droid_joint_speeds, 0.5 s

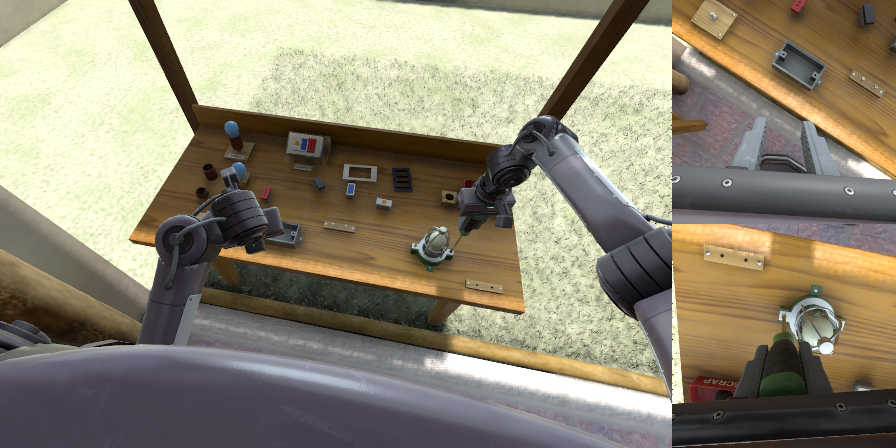R joints 61 21 -60 39 -79 -31 83, 599 -229 180, 0 0 -100, -26 97 0, 29. L joints -12 7 4 127 -52 -95 -102, 419 242 274, 37 20 -91, 48 -88 0, 34. Torso joints 923. Base. Head 11 57. Camera 125 14 840, 53 11 -84, 20 -98 0

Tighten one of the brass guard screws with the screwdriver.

[0.16, 0.03, -0.47, 0.03, 0.08, 0.40, -1.93, 1.00, 0.00, 0.00, 0.00, 0.00, 0.00, 0.00, 0.00, 0.69, 0.000, 0.000, 0.000, 0.000, 0.00, 0.00]
